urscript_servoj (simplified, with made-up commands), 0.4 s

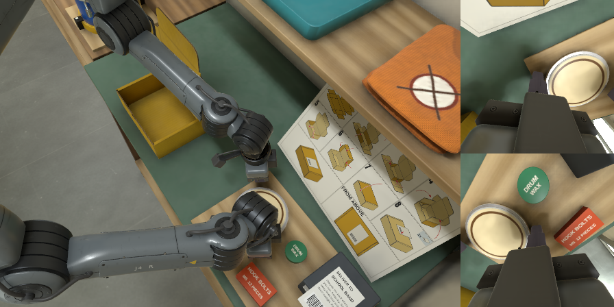R joints 11 10 -23 73 -33 -69 49, 470 -150 835, 14 1 -99, 11 -99 0, 0. L joints 10 -5 -34 69 13 -73 28, 452 28 835, 14 2 -99, 11 -99 0, 0. Torso joints 622. Base. Camera 427 -370 1638, -7 50 -87, 99 12 -1
right: servoj([0.2000, 0.1783, -0.4067, 1.2776, -0.5818, -1.2032, 0.8480])
right: rq_move(255)
left: servoj([0.1713, -0.0805, -0.5897, 1.1998, 0.2292, -1.2713, 0.4850])
left: rq_move(255)
set_torso([0.622])
set_base([0.000, 0.000, 0.0000])

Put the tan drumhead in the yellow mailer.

right: servoj([0.2139, 0.1713, -0.4569, 1.2391, -0.5334, -1.1742, 0.8452])
left: servoj([0.1952, -0.1104, -0.5997, 1.1240, 0.2339, -1.2306, 0.4969])
set_base([0.000, 0.000, 0.0001])
